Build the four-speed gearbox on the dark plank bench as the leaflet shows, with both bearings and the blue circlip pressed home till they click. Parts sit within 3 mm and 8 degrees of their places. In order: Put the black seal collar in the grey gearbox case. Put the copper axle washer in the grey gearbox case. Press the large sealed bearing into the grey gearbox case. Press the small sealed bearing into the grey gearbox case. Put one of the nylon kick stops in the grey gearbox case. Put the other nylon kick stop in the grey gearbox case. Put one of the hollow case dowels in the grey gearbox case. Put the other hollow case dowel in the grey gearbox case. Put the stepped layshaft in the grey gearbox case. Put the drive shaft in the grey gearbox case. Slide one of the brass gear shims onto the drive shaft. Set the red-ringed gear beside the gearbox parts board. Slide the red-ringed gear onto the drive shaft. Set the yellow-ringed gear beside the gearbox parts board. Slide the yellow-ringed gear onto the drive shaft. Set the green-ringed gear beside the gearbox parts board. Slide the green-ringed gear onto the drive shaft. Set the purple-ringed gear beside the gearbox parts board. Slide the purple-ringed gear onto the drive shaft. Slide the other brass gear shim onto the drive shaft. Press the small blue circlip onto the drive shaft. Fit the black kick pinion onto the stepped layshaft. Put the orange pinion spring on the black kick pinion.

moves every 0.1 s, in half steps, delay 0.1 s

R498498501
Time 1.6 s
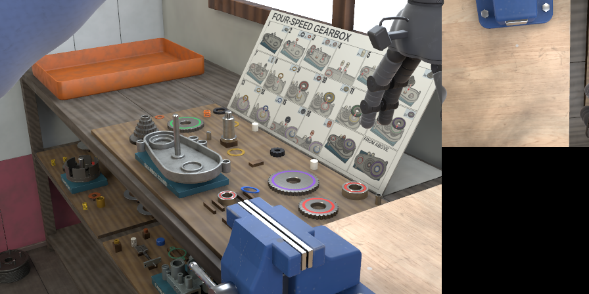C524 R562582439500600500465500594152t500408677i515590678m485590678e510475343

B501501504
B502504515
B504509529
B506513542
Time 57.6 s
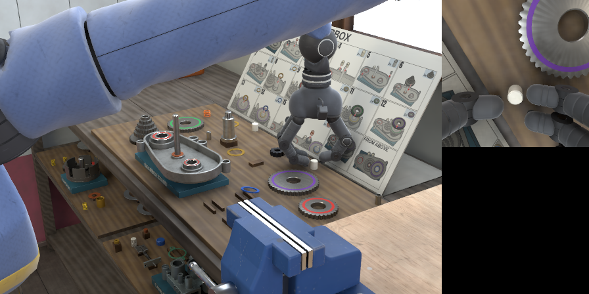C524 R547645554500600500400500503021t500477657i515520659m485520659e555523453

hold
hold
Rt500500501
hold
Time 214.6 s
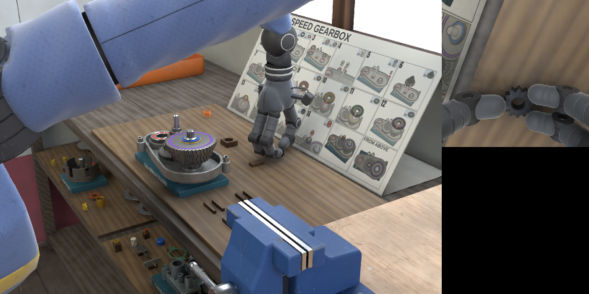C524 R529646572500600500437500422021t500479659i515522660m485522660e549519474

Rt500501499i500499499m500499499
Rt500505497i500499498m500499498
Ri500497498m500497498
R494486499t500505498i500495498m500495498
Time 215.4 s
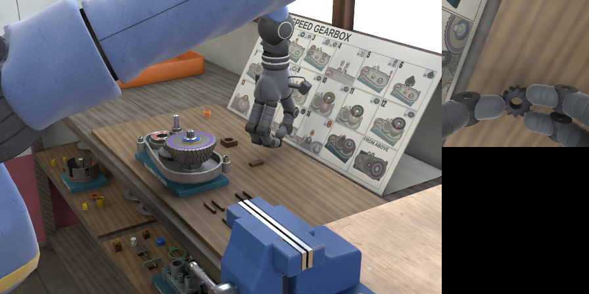C524 R526637571500600500437500422020t500478658i515520659m485520659e548515472

R412422473e484456488
R399432468e483458494
R392438469e484464498
R393442467e484466500
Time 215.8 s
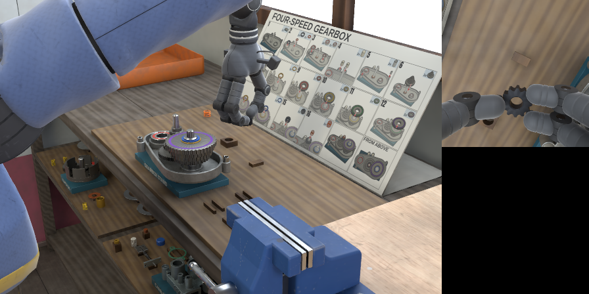C524 R508622565501600501437501422020t500478658i515520660m485520659e545505468

R393442467e481466504
R391444466e478466505
R391448466e477466509
R404470471e482478514
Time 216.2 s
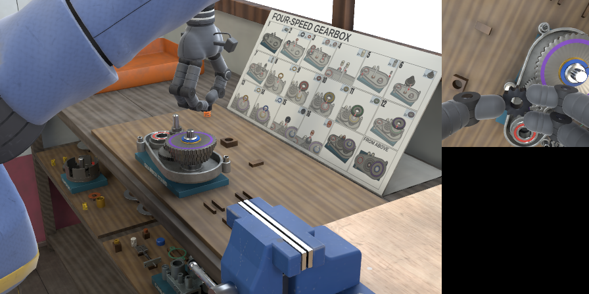C524 R486611558501600501437501422020t500478658i515520660m485520659e540496469

R429502479
R458520488
R481512495
hold
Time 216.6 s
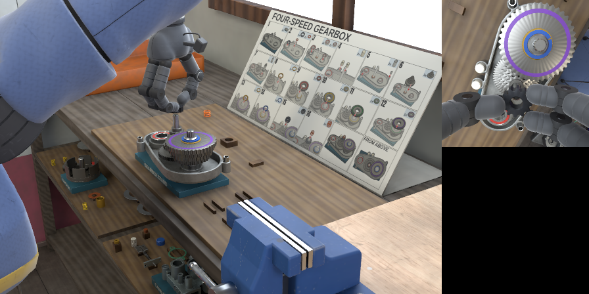C524 R474611554501600500437501422020t500478658i515520660m485520659e537494473

hold
hold
hold
R500502500
R500506500
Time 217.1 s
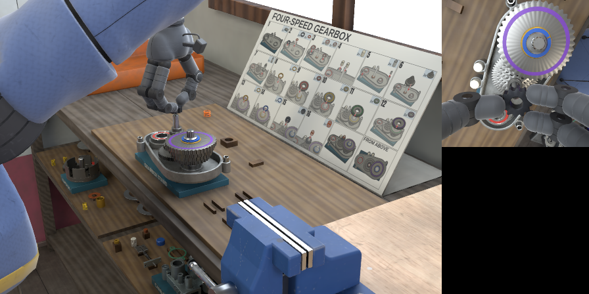C524 R473611554500600500437500422020t500478658i515520660m485520659e538494473

R500508500
R498512500
R496518499
R496524499
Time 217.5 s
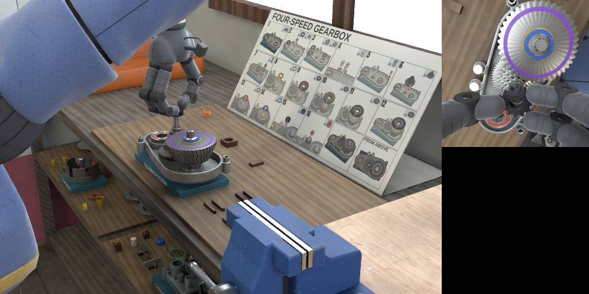C524 R474613554500600500437500422020t500478658i515520660m485520659e538496474

R496528499
R496526499
R496516499
hold
